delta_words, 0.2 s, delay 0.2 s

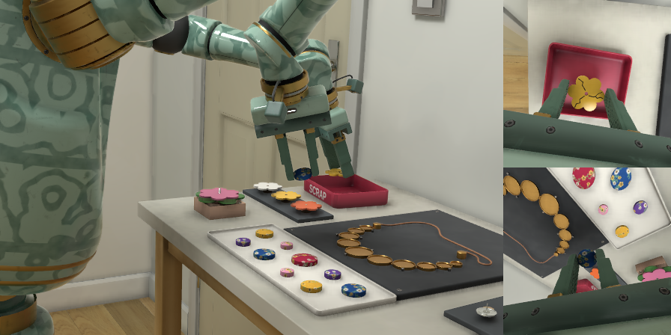R 86 264 1139, 24 95 22, -97 24 3, 27. L 182 324 1431, 35 93 10, 30 0 -95, 54. Base. Camera 386, 1 23 97, 100 -4 0

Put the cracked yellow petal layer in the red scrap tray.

R right 0 close 6 L left 1 down 19 close 4 B500500500
